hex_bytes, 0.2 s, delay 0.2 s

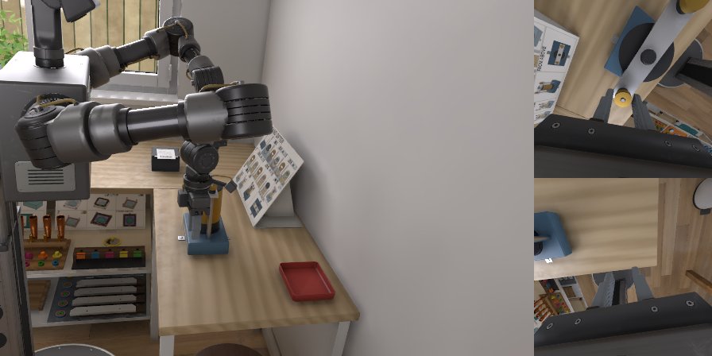R -115 595 1000, 0 100 0, 33 0 -94, 32. L -130 562 1367, 0 100 0, -84 0 -54, 33. Base. Camera 1556, 5 39 92, 99 -13 0

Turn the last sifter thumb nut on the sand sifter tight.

800800800800800800B608047FD7FF7F7803241B3A800800800
